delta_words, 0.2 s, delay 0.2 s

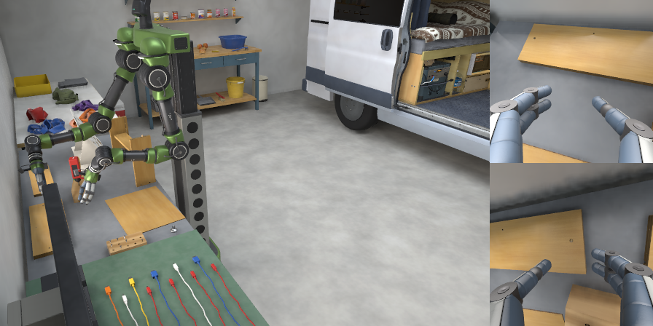R -1009 951 1697, 11 97 -22, -44 25 86, 60, tips 0 -39 146, 12 38 147, -12 38 146. L -768 938 1585, -33 82 -47, -61 19 77, 60, tips 0 40 146, 12 -37 147, -12 -38 147. Base. Camera 1045, 0 43 90, 100 1 0

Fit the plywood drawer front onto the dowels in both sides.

R right 2 down 17 near 9 ccw 2 tipright 1 open 1t500500500i500501500m500501500 L left 32 up 3 near 54 tipnear 22 cw 20 tipright 5 open 1t500500500i500500500m500500500 B500500500
